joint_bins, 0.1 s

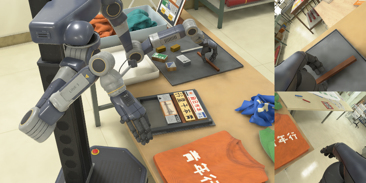R joints 107 69 -54 128 66 -104 38, 302 -440 266, 0 0 -100, 82 -57 0, 96, tips 15 -12 123, 21 106 124, 4 106 125, -13 107 122, -28 104 102. L joints 35 26 -18 84 -3 -73 18, 544 400 21, 0 0 -100, -83 -56 0, 25, tips 15 -27 124, 24 -67 125, 6 -67 125, -10 -40 66, -21 -40 60. Torso joints 555. Base. Camera 475 -1293 1063, -15 79 -60, 99 16 -4

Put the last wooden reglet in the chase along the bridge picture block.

128 128 128 128 128 128 128 255 128 128 128 128 128 128 128 128 128 128 128 128 128 128 128 128 128 128 127 128 129 128 66 128 128 128 128 128 128 128 128 128 128 128 128 128 128 128 128 128 128 128
